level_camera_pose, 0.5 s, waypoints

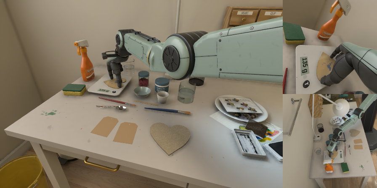R -138 365 753, 0 100 0, -51 0 86, 59, tips 20 3 149, 19 108 150, 8 54 76, -14 52 67. Camera 403, 0 51 86, 100 0 0
R466591438500600500449500586059t500500500i500500500m500500500r500500500

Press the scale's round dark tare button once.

R462585434495600508449491586080t500485499i501514499m500499509r501496510
